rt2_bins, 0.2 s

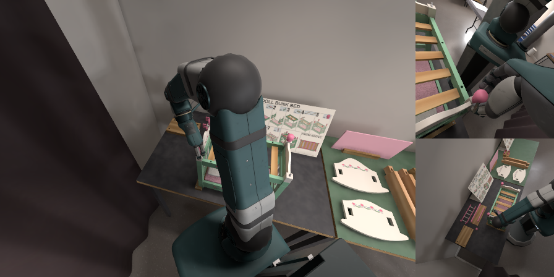R 386 -12 342, -1 -13 -99, -99 15 -1, 34, tips 15 22 125, 21 71 126, 4 71 125. Base. Camera 9 139 895, 57 -29 -77, -45 -89 0

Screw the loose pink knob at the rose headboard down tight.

0 128 128 128 129 118 128 164 128 128 128 128 128 128 128 128 128 128 128 128
